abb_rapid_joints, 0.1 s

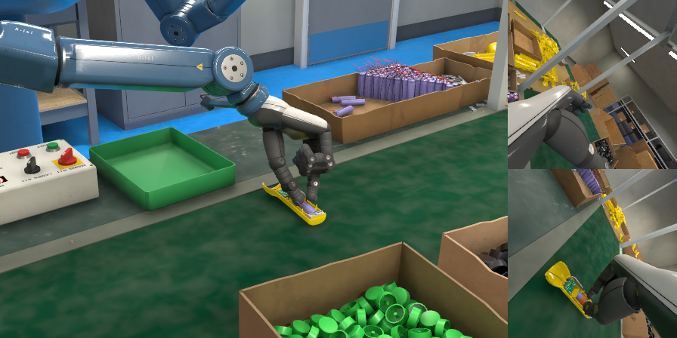R joints 30 63 -50 104 38 -42 0, 730 -441 45, 26 -33 -91, 78 63 -1, 0, tips 21 51 177, 23 81 179, 9 61 105, -14 57 94, -30 55 85. L joints 24 13 -19 115 33 -46 90, 791 -14 428, 30 -95 -1, -95 -30 11, 136, tips 21 15 175, 30 -148 177, 6 -149 178, -18 -150 173, -40 -147 146. Torso joints 424. Camera 822 -1603 647, -15 89 -43, 99 16 0
T_ROB_R: MoveAbsJ [30.1,63.2,-50.4,103.5,37.7,-41.8,-0.5], vmax, fine, tool0;
T_ROB_R: g_MoveTo 0.0;
T_ROB_R: Set_thumb [21.5,51.1,176.7];
T_ROB_R: Set_index [22.8,80.5,178.7];
T_ROB_R: Set_middle [9.3,61.3,104.9];
T_ROB_R: Set_ring [-13.9,57.4,93.6];
T_ROB_R: Set_little [-30.2,55.0,84.8];
T_ROB_L: MoveAbsJ [24.5,13.1,-19.3,114.8,32.8,-45.6,89.7], vmax, fine, tool0;
T_ROB_L: g_MoveTo 136.3;
T_ROB_L: Set_thumb [21.3,15.4,175.3];
T_ROB_L: Set_index [29.9,-148.4,177.0];
T_ROB_L: Set_middle [5.6,-149.0,177.9];
T_ROB_L: Set_ring [-17.8,-150.0,172.6];
T_ROB_L: Set_little [-39.9,-147.0,145.9];
Set_torso [424.3];

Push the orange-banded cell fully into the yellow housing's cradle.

T_ROB_R: MoveAbsJ [30.0,63.1,-50.5,103.3,37.6,-41.6,-0.5], vmax, fine, tool0;
T_ROB_R: Set_thumb [21.5,55.1,176.7];
T_ROB_R: Set_index [23.8,74.5,178.7];
T_ROB_R: Set_middle [9.2,61.4,105.1];
T_ROB_R: Set_ring [-13.9,57.5,93.6];
T_ROB_R: Set_little [-29.8,55.0,85.0];
